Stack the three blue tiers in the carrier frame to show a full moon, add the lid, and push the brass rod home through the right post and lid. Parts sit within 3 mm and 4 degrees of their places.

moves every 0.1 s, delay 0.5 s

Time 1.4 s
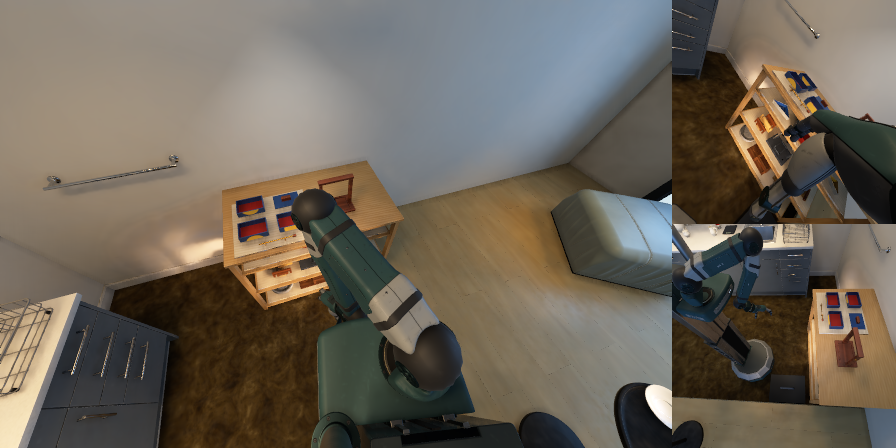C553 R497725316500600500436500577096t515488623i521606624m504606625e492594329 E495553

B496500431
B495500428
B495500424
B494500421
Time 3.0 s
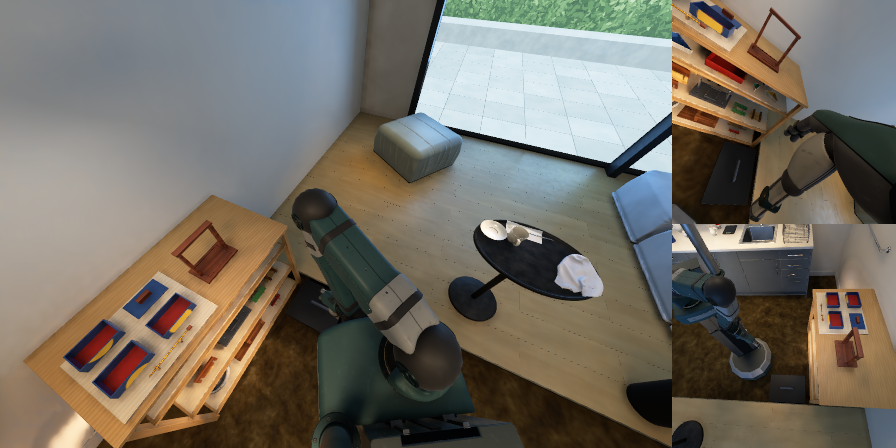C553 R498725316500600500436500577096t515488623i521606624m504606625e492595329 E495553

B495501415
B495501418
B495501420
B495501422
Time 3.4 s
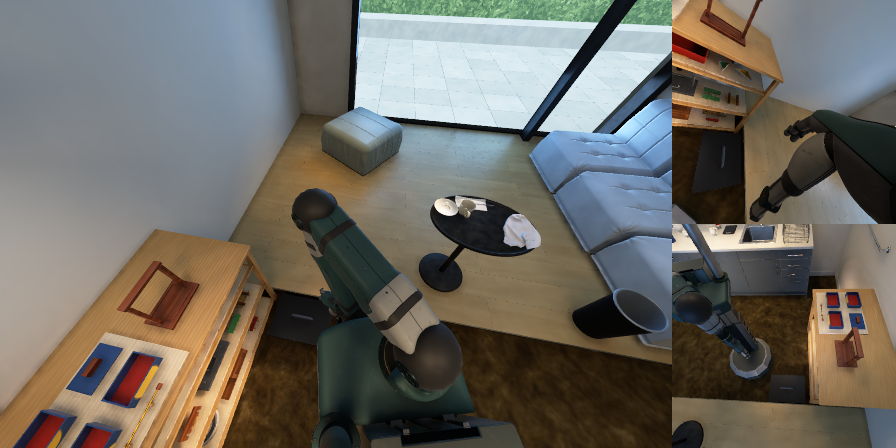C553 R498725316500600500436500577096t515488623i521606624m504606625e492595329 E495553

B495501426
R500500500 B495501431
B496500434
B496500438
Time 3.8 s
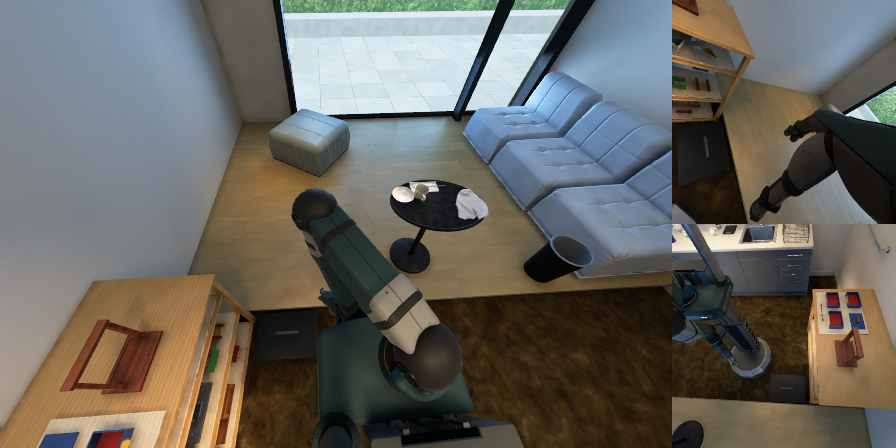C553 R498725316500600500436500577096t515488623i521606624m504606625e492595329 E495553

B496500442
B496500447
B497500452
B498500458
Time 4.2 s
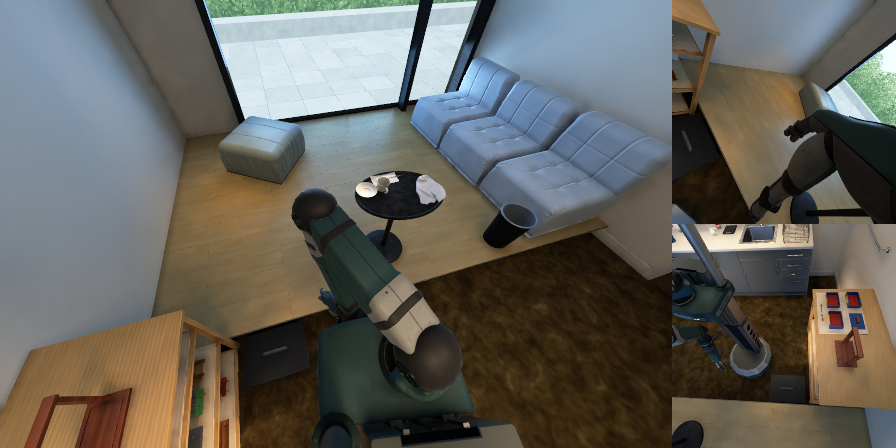C553 R498725316500600500436500577096t515488623i521606624m504606625e492595329 E495553

B498500463
R500500500 B498500469
B498500474
B499500480
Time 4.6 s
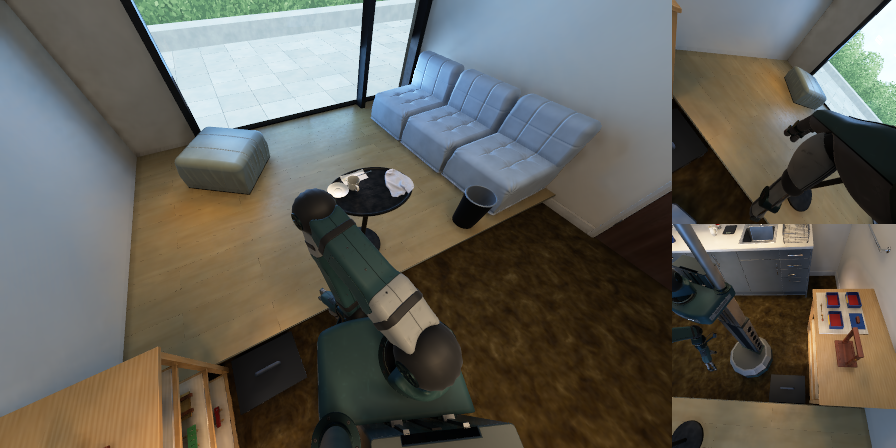C553 R497725316500600500436500577096t515488623i521606624m504606625e492595329 E495553

B499500485
R499500500 B500500492
B499500497
B495500501
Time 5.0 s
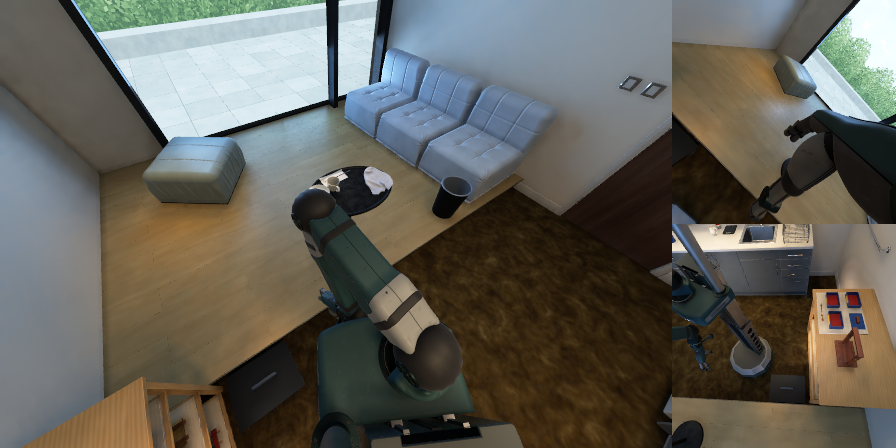C553 R497725316500600500436500577096t515488623i521606624m504606625e492595329 E495553

B488500503
R501499499 B480500504
B473500506
B466500507
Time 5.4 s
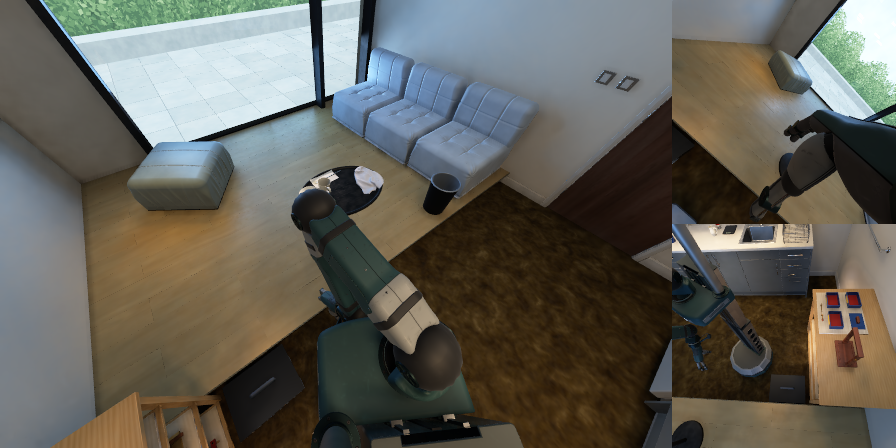C553 R497725316500600499436500577096t515488623i521606624m504606625e491595329 E495553

B459500509
B453500510
B447500511
B442500511
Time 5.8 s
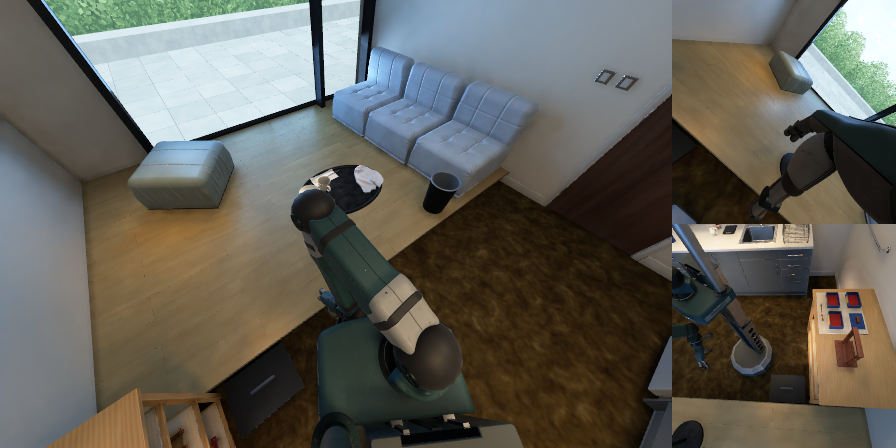C553 R497725316500600499436501577096t515488623i521606624m504606625e492594328 E495553

B437499512
B434499513
B430499512
B428499511
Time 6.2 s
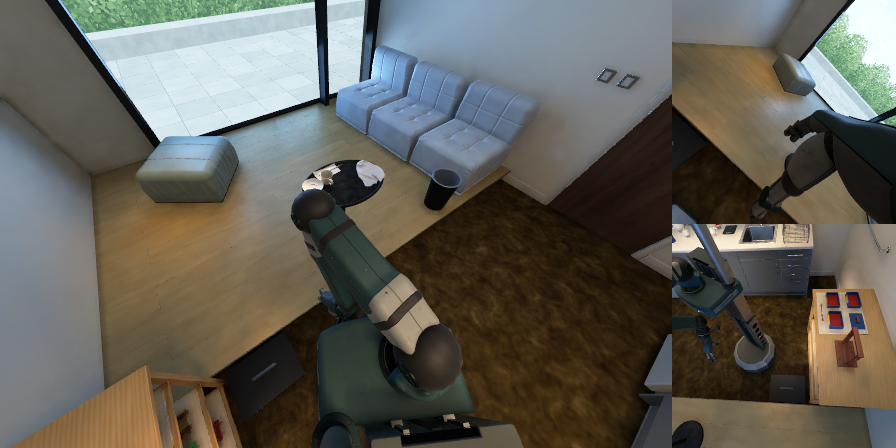C553 R497725316500600499436500577096t515488623i521606624m504606625e492594329 E495553

B425499513
B424499513
R500500500 B423499513
B424499513
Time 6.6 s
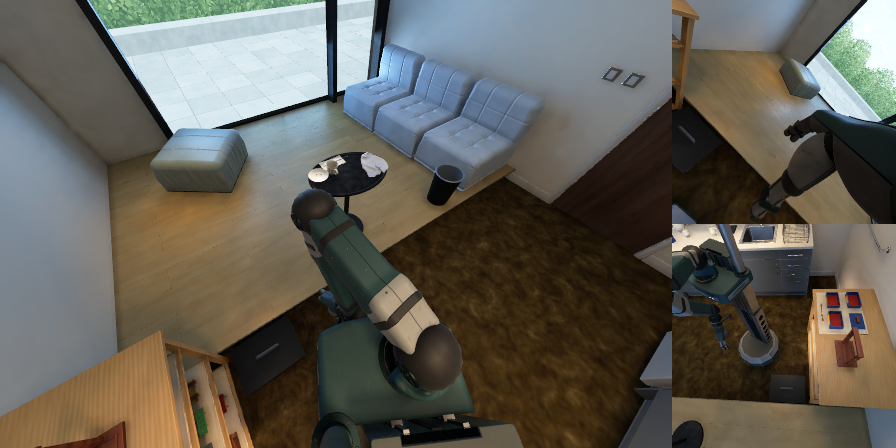C553 R497725316500600499436500577096t515488623i521606624m504606625e492594329 E495553

B426499513
B427499512
B430499512
B432499511
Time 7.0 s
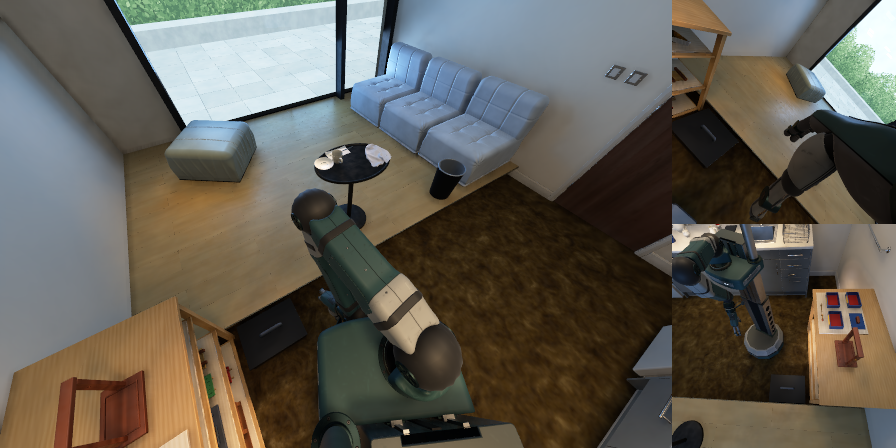C553 R497725316500600499436500577096t515488623i521606624m504606625e492594329 E495553

B437499511
B441500509
B447500509
B451500509
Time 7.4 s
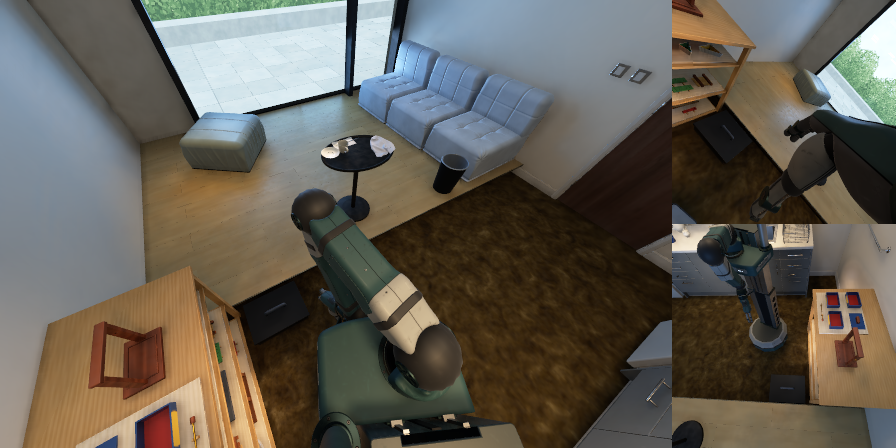C553 R497725316500600500436500577096t515488623i521606624m504606625e492594329 E495553

B458500509
B465500506
B472500505
B478500504
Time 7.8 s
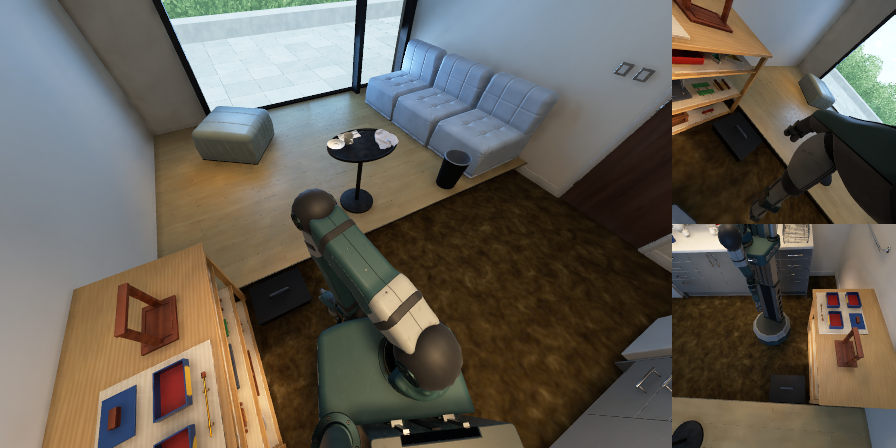C553 R497725316500600500436500577096t515488623i521606624m504606625e492594330 E495553

B486500503
B493500502
hold
hold
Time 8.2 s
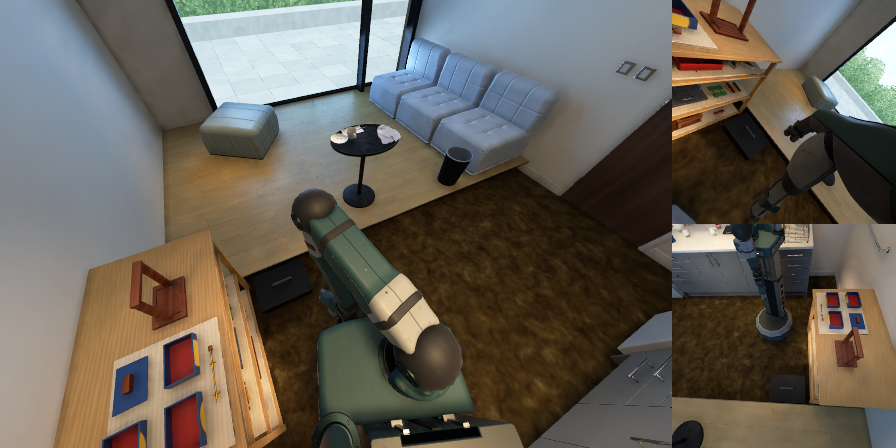C553 R497725317500600500436500577096t515488623i521606624m504606625e492594330 E495553

hold
hold
B500500500
E512500
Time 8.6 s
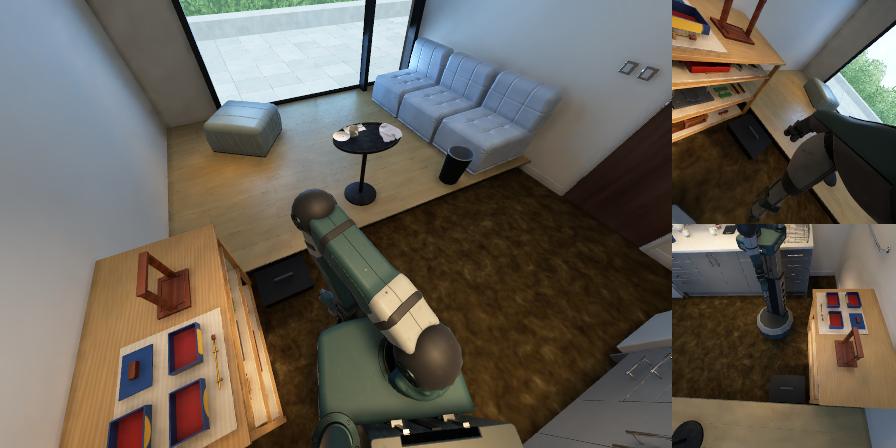C553 R497725317500600500436500577096t515488623i521606624m504606625e492594330 E495553

E537499
E571499
E604498
E631498
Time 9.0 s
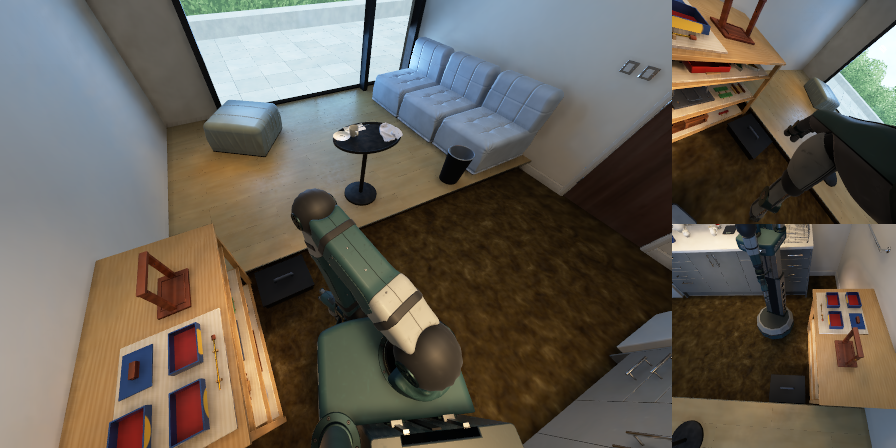C553 R497725316500600500436500577096t515488623i521606624m504606625e492594329 E495553

E645498
E647498
E635498
E611498
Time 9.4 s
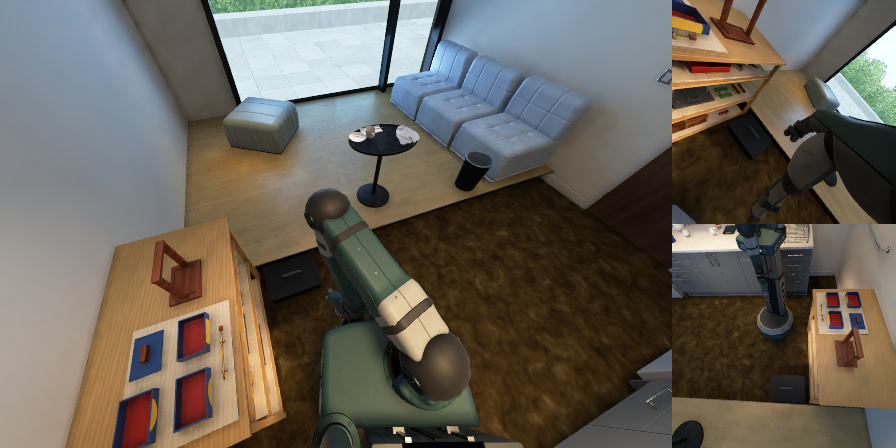C553 R507725316500600500446500584096t515488623i521606624m504606625e503594330 E502553

E577499
hold
hold
hold
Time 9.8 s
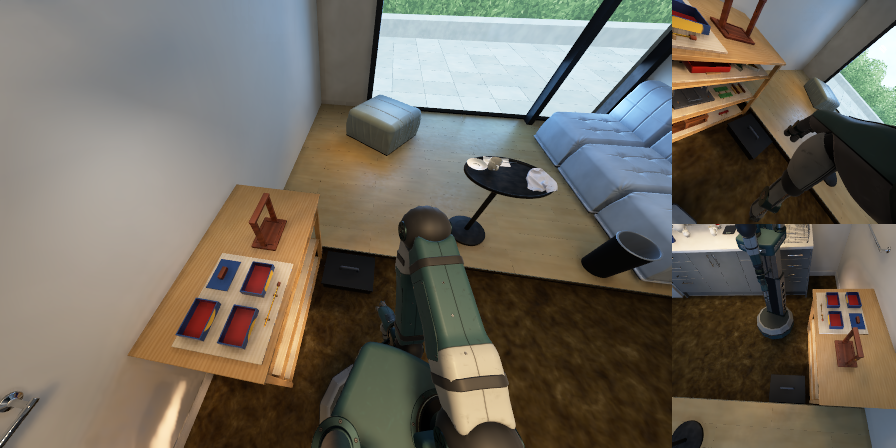C553 R551725301500600500499500600096t515488623i521606624m504606625e555595315 E534552

hold
hold
hold
hold
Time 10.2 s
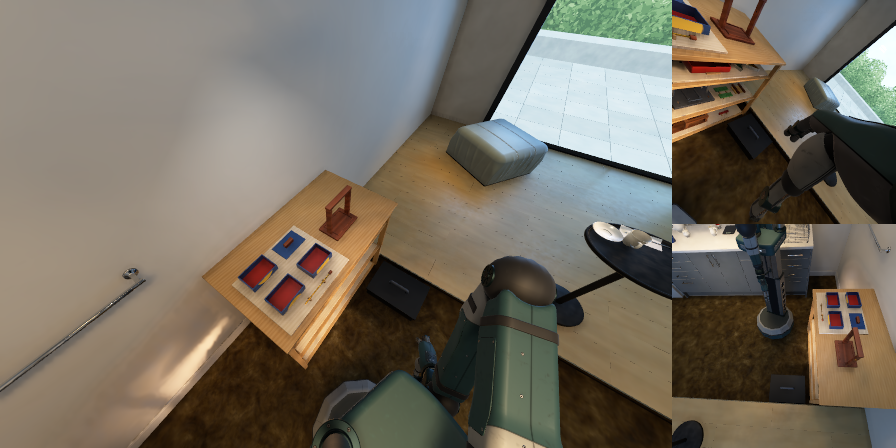C552 R574725278500600500537500593096t515488623i521606624m504606625e583595289 E557552

R499504512501496499500t500511501i500489501m500488500
R497508526501492498500
R492512543502488497500t500513501i500487500m500488500
R487513556503485496500t500512500i500489500m500488500
R479512566504482495500t500512500i500488500m500488500
R472509572505481494500t500511500i500488500m500488500
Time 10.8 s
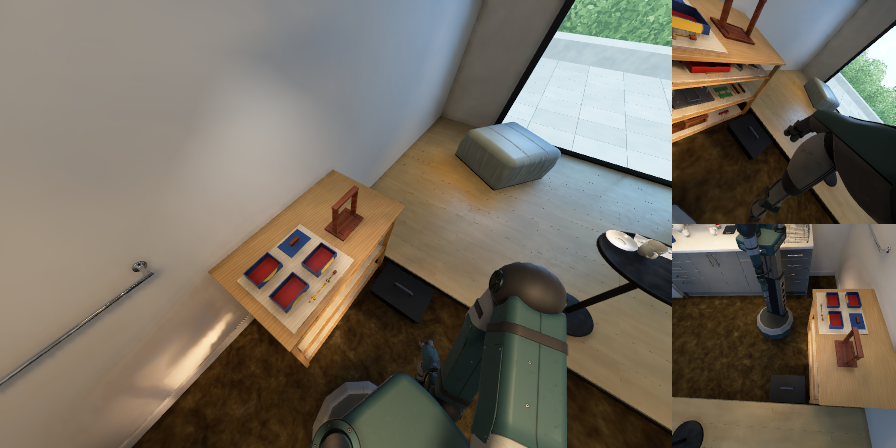C552 R575725276500600500539500592096t515488623i521606624m504606625e584595287 E558552

R465504573505481494500t500511500i500488500m500488500
R459501570505481495500t500510500i500488500m500488500
R453497567506482495500t500509500i500488500m500488500
R448493563506482496500t500509500i500494500m500493500
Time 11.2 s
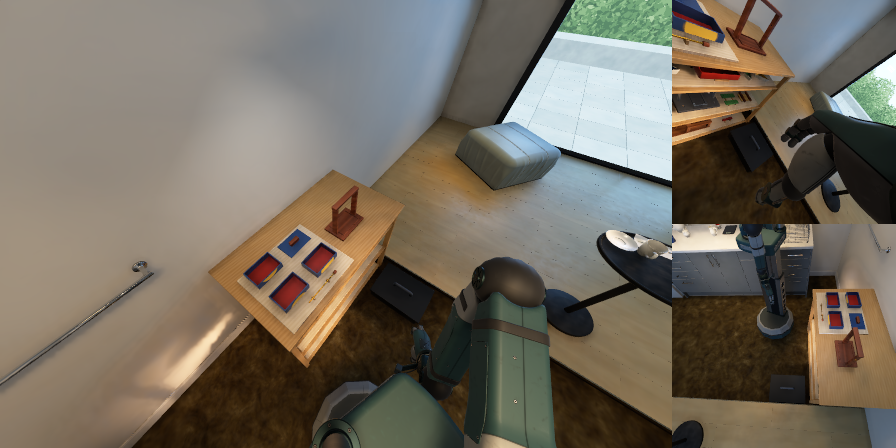C552 R573730292504600503524497597072t515503625i521589625m504590625e576595290 E558552

R443489559506483496500t500509500i500495500m500494500
R440487555505483496500t500503499i500495499m500497499
R437484550505484496500t501515496i500487497m500492498
R434481545506484497500t500506499i500496499m500498499
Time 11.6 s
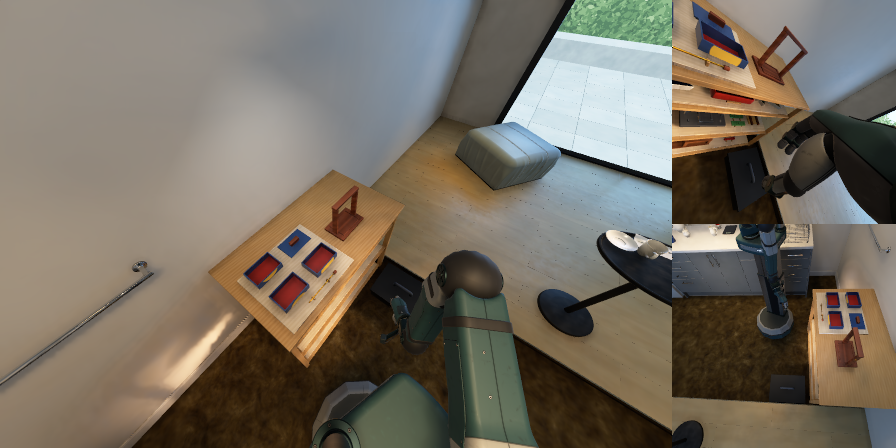C552 R560732322510599511497490599042t515517625i521574626m504575625e560595293 E558552

R431478539506485497500t501515496i499493498m500496499
R429477534506485497500t500495502i500506502m500502501
R427475529506485497500m500502501
R426473525506486498500
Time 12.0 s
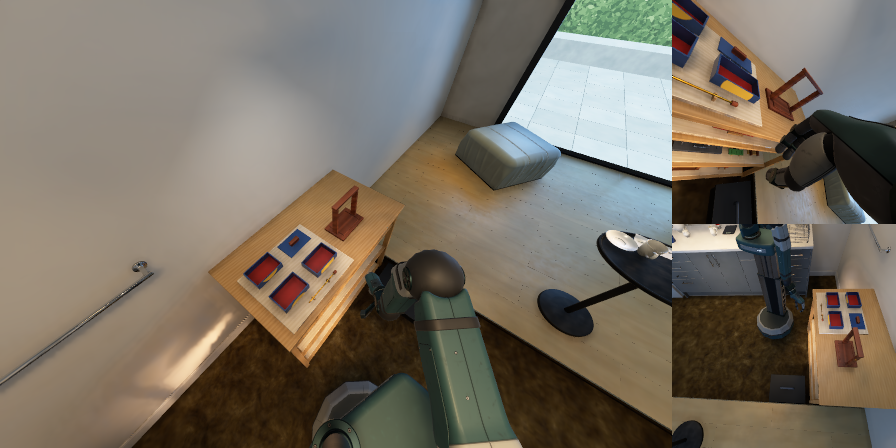C552 R538729347513597521472483594024t515527624i521565625m504566625e545595293 E558552

R426471520506486498500
R426469515506487498500i500501500
R425468509506487499500
R425467505506487499500
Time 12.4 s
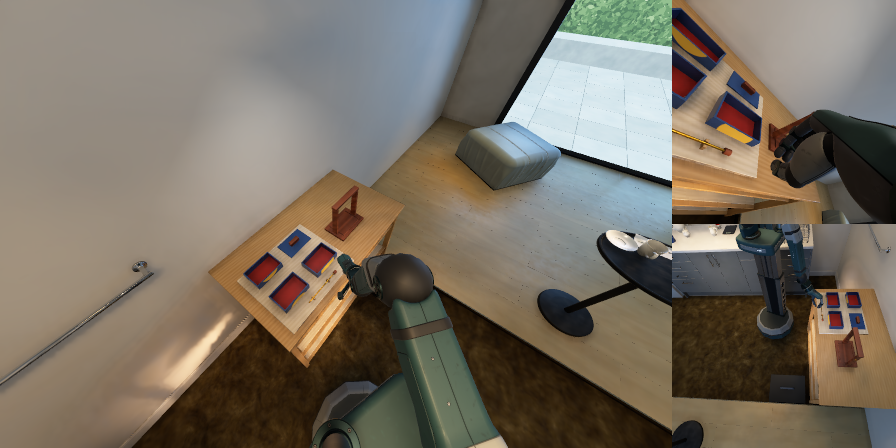C552 R510720364512594531451479584007t516538622i521558624m504562624e531595291 E558552

R425466500505487498500
R427464496505487498500
R431465492506488499500
R437467489505489500500
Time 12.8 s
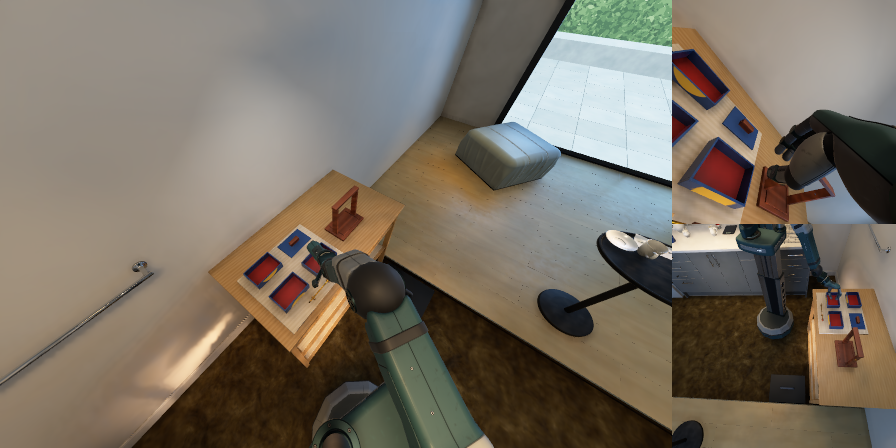C552 R480708374508591540434474571019t515530624i521564626m504564625e519595287 E558552

R447472488504491500500
R458477489503493500500
R471484491503495500500
R481489494502497500500
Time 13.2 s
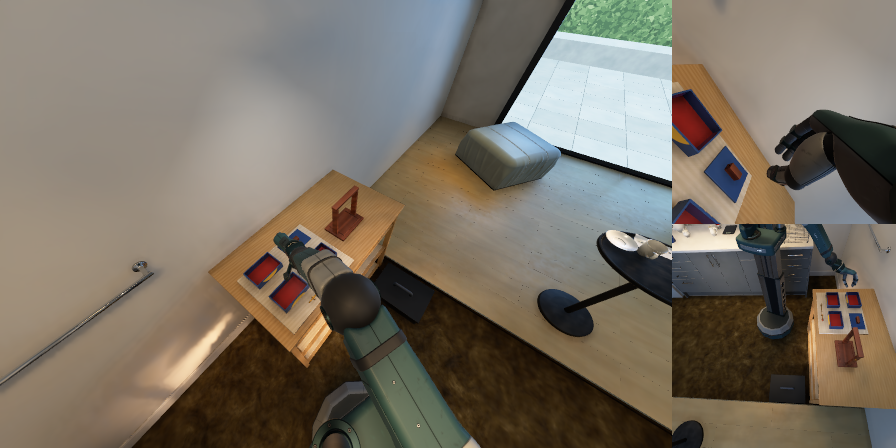C552 R450694375502588548422472555020t515530624i521564626m504564625e508595281 E558552

R491495497
hold
hold
R500500499
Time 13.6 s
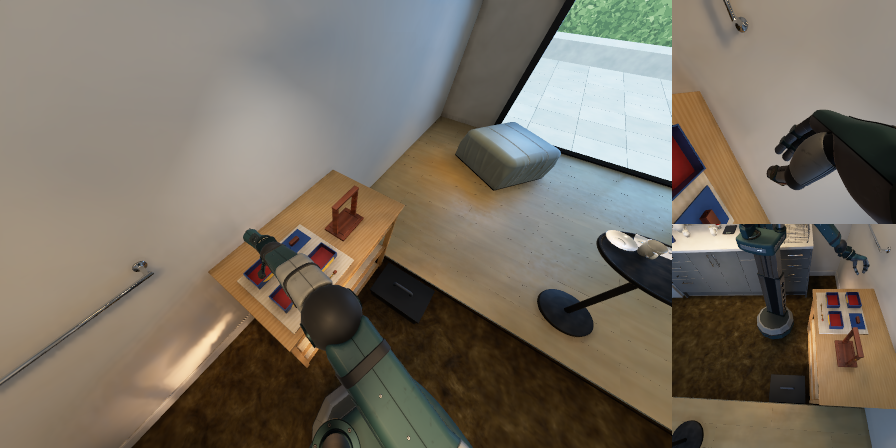C552 R428682371497585553415470543020t515530624i521564626m504564625e501595276 E558552

R500500499500500500500
hold
hold
hold
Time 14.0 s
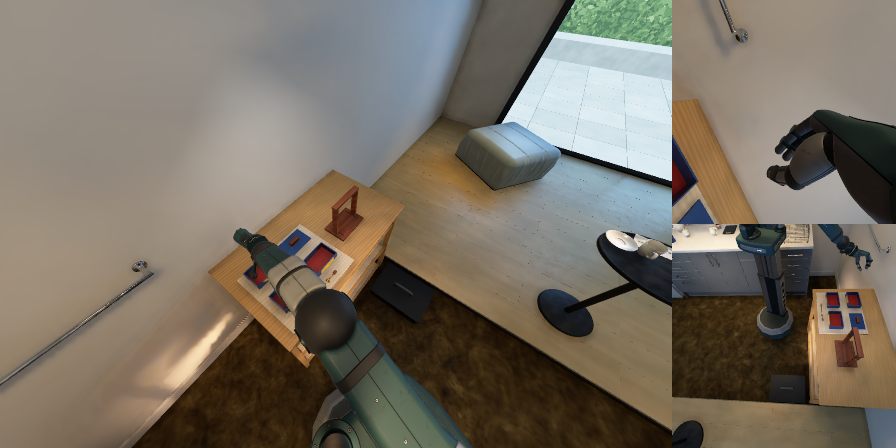C552 R422679370495584554414469540020t515530624i521564626m504564625e500595275 E558552

R501502500
R501506500e500506500
R500511500e500512500
R500516500e500517500
R500519500e500520500
R500524499e500523500
R500526499e499525501
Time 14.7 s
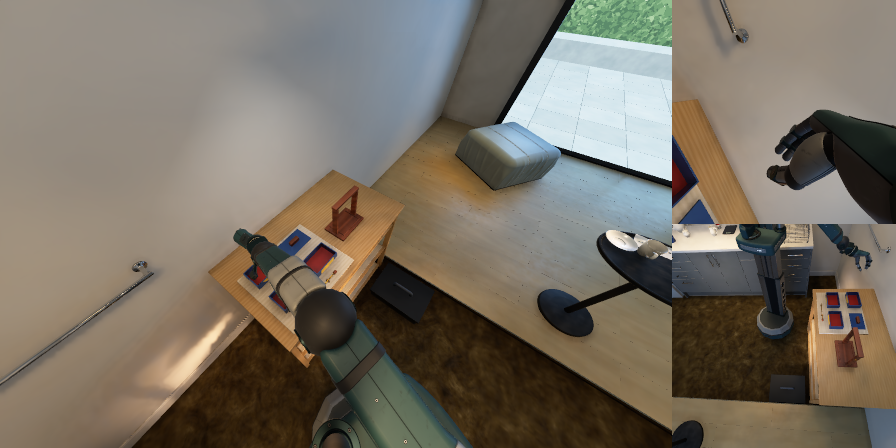C552 R422680369495584554414469540020t515530624i521564626m504564625e500595275 E558552

R500524500e500523500
R500522500e500522500
R500521500e500522500
R500522500e500522500
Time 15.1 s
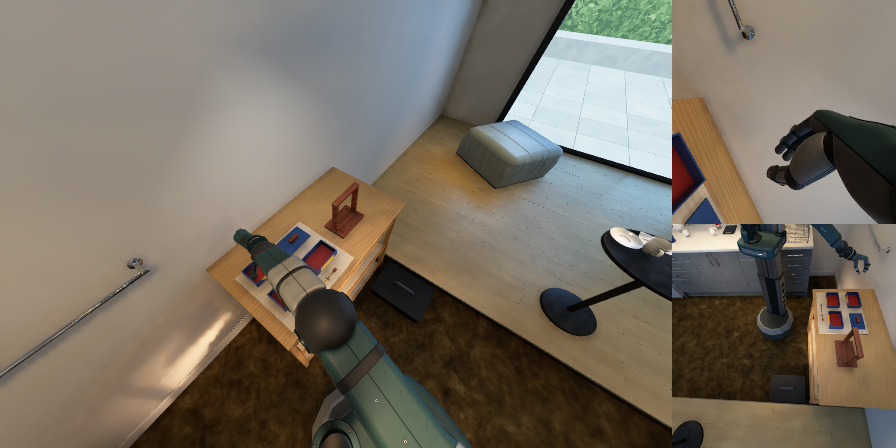C552 R422680369495584554414469540020t515530624i521564626m504564625e500594275 E558552

R500519500e500519500
R500516500e501517500
R501518499e500518500
R501520499e500520500
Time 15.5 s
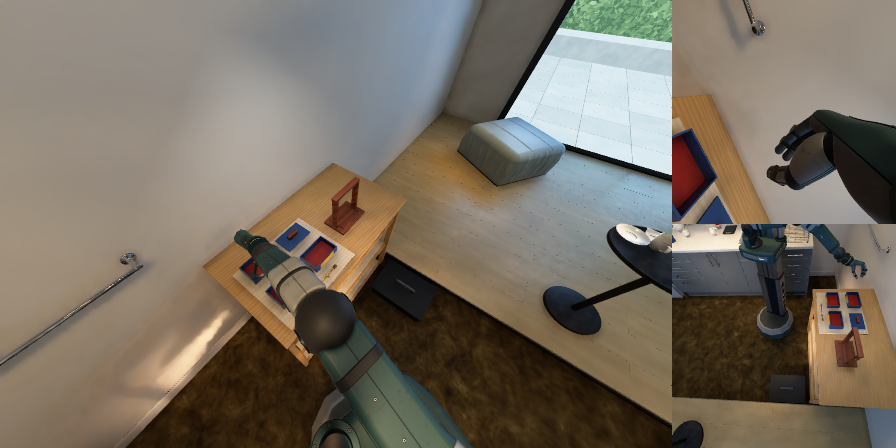C552 R422681369495584554414469540020t515530624i521564626m504564625e499595275 E558552

R500520500e500520500
R500518500e500519500
R500519500e500520500
R500520500e500521500
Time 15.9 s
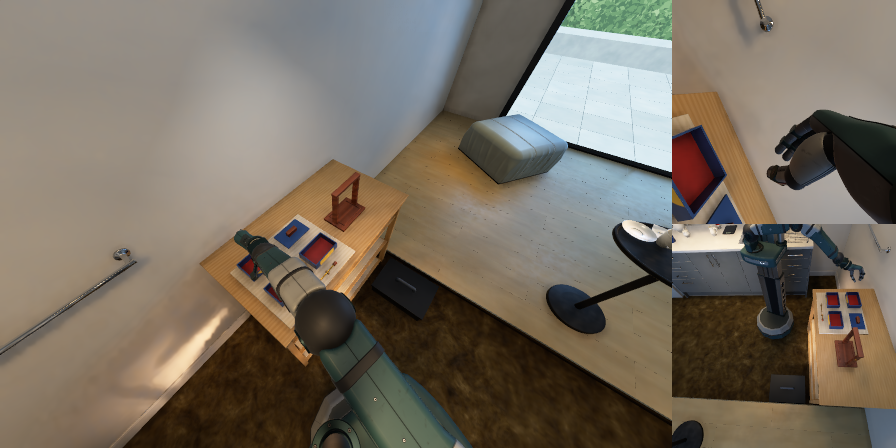C552 R422681369495584554414469540020t515530624i521564626m504564625e499596275 E558552

R500520500e500520500
R500517500e500517500
R500515499e500516500
R500518499e500518500
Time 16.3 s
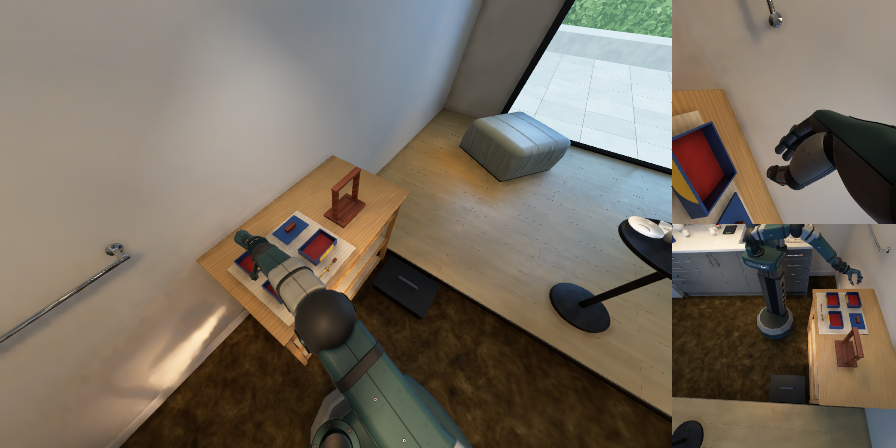C552 R422681369495584554414469540020t515530624i521564626m504564625e499596275 E558552

R500519500e500519500
R500517500e500517500
R501515500e501516500
R501519499e500520500
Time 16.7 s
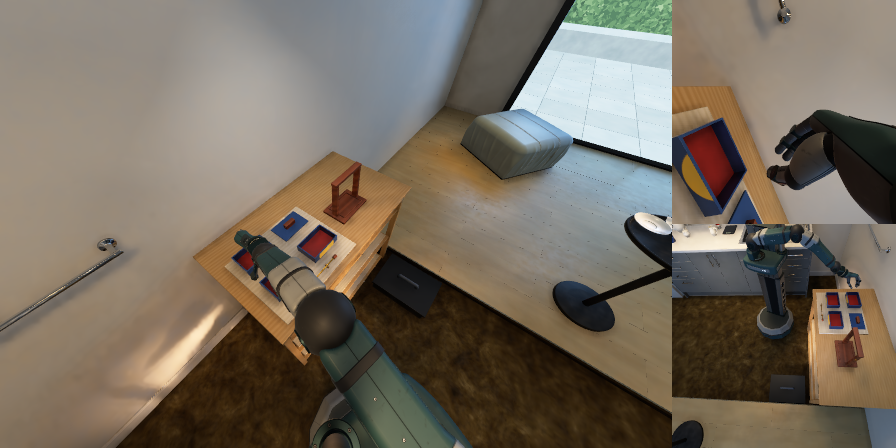C552 R422682369495584554414469540020t515530624i521564626m504564625e499596275 E558552

R500523500e500523500
R500521500e500521500
R500519500e500519500
R500518499e500518500
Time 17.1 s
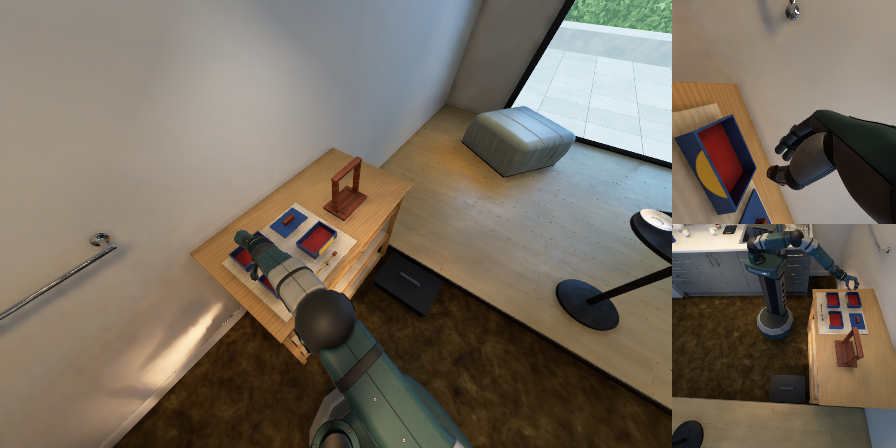C552 R422681369495584554414469540020t515530624i521564626m504564625e499596275 E558552

R500517499e500518500
R500513500e501516499
R501509500e501511499
hold
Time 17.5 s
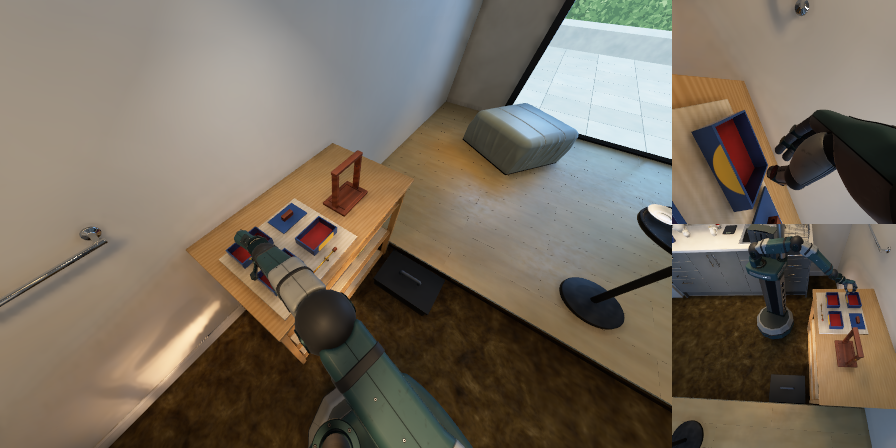C552 R422681369495584554414469540020t515530624i521564626m504564625e499596275 E558552

R500500500
hold
hold
hold
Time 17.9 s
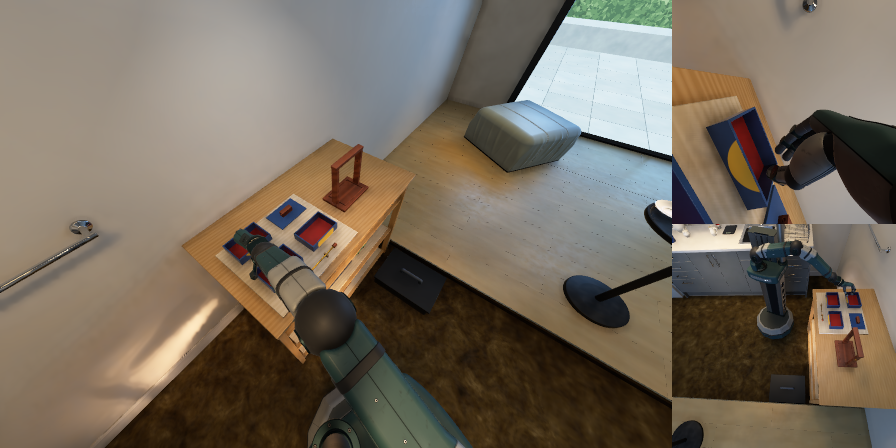C552 R422679369495584554414469540020t515530624i521564626m504564625e500595275 E558552

R500509500
R499518500
R499525500
R499524501501500500500
R500522500
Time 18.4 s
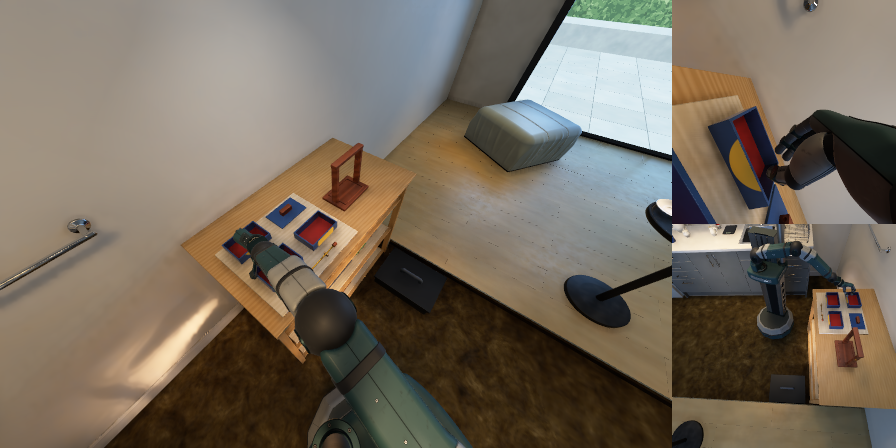C552 R422679369495584554414469540020t515530624i521564626m504564625e500595275 E558552

R500519500
R500517499
R501514499
R501509499
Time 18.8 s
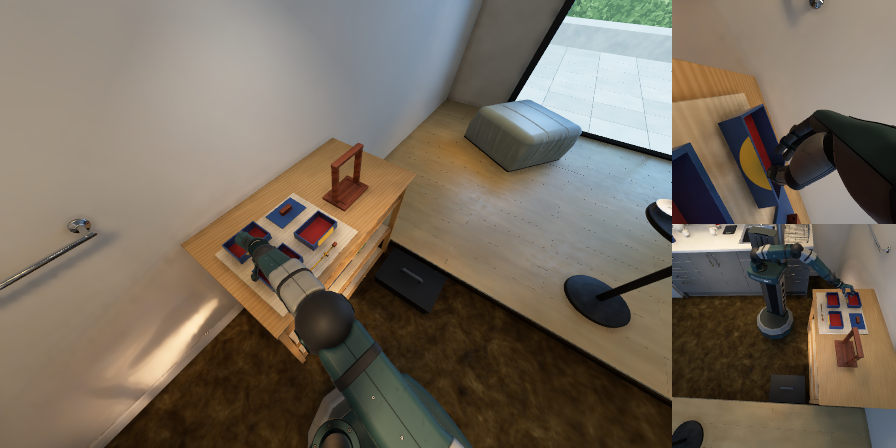C552 R422685370495584554414469540020t515530624i521564626m504564625e499600276 E558552

hold
hold
hold
hold
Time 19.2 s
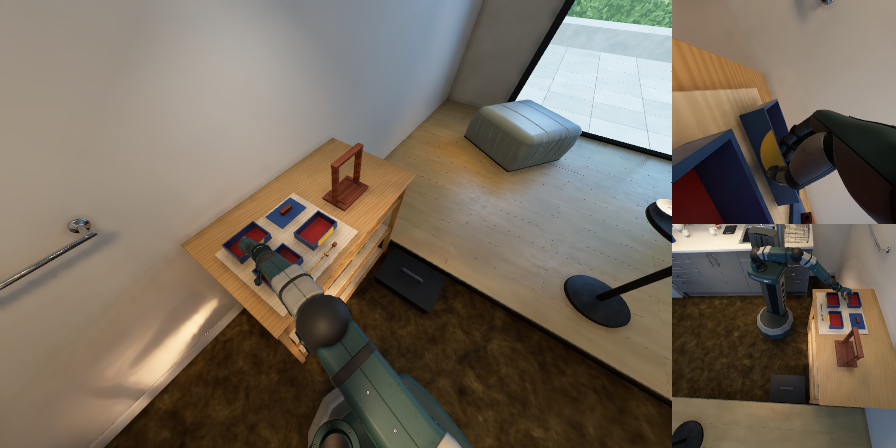C552 R422694370495584555414469540020t515530624i521564626m504564625e498607277 E558552

Rt502519496
Rt503526493
Rt503523493
Rt502518492
Rt503520490
Rt503522487
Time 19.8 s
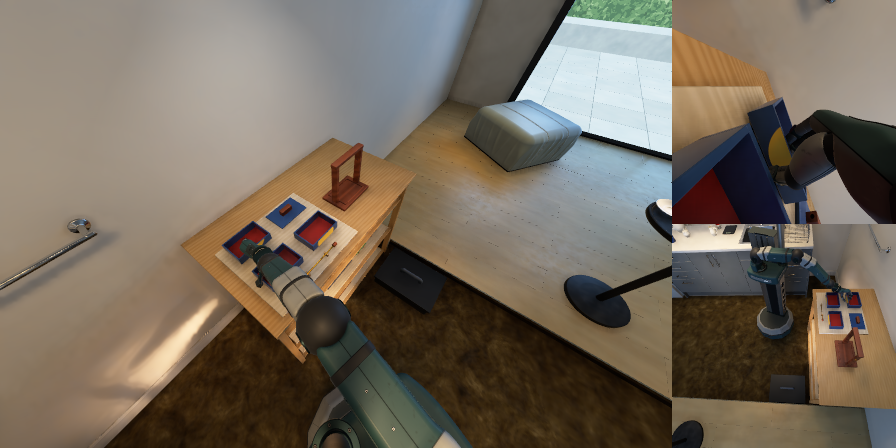C552 R422696370495584555414469539020t515530624i521564626m504564625e498609277 E558552

Rt503522485
Rm500496499
Rt502516487
Rt501512490
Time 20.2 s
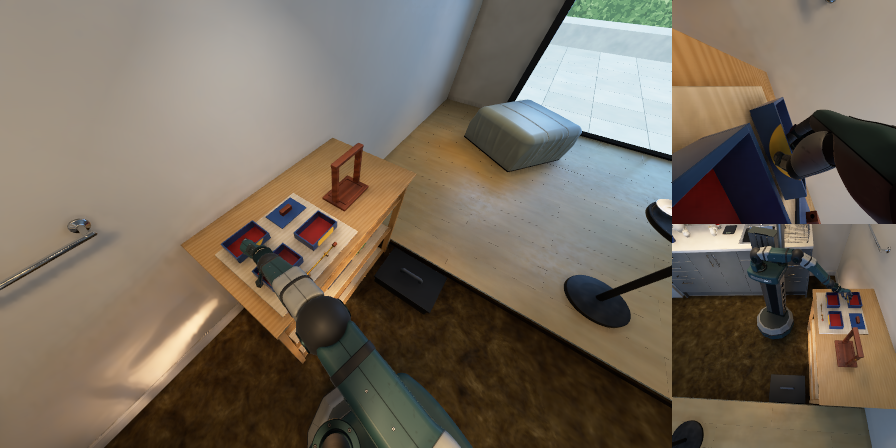C552 R422696370495584555414469540000t518551619i521567626m504566626e498609277 E558552

hold
hold
hold
hold
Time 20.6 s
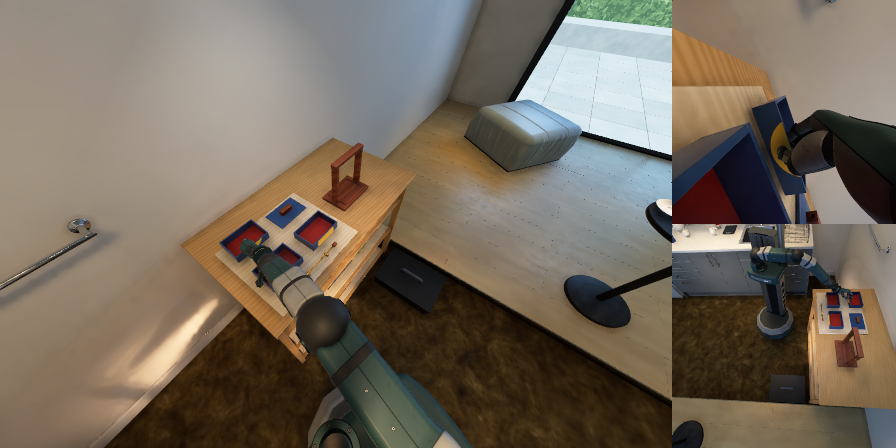C552 R422696370495584555414469540000t519560616i521572627m504570627e498609277 E558552

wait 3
R502487499
R504474499
R509463499501501501500
R516463498500502501500
R530471497500503500500
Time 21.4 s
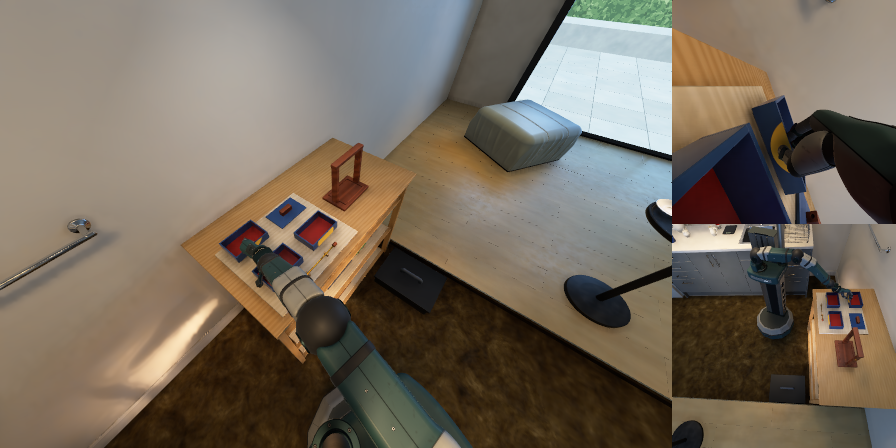C552 R422696370495584555414469540000t519560614i521573627m504571627e498609277 E558552

R544483496500505500500
R554494495500506500500
R557498495500506500500
R558501496500507499500
